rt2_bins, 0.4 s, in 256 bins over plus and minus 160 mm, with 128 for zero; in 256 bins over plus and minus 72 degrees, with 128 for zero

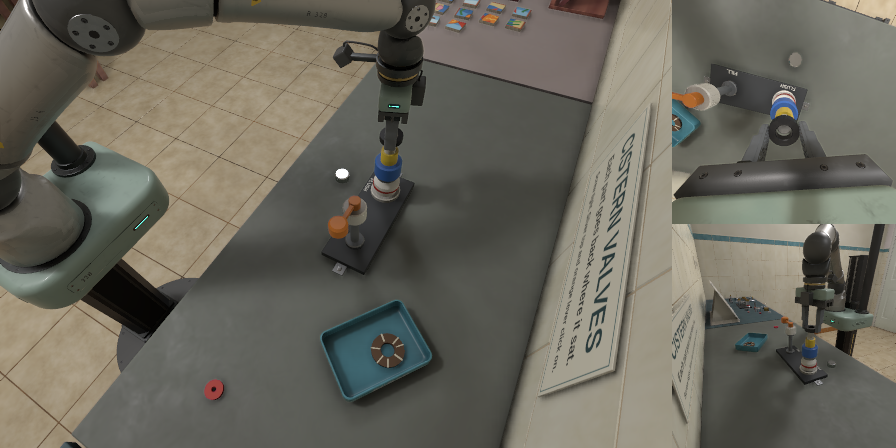R 536 445 182, 0 0 -100, -34 94 0, 41. Camera 712 -33 646, -30 46 -83, 87 49 -4

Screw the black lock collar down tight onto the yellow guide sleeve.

0 128 128 112 128 128 128 183
